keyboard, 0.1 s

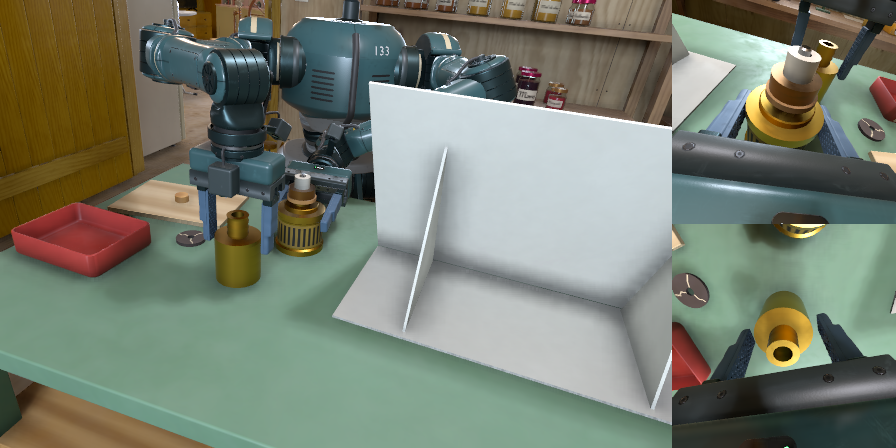R -107 302 539, -1 100 1, 95 1 -30, 75. L -30 312 632, -24 25 -94, -97 0 25, 74. Base. Camera 364, 4 45 89, 100 -9 0

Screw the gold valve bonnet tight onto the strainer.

R> f7 L> x11
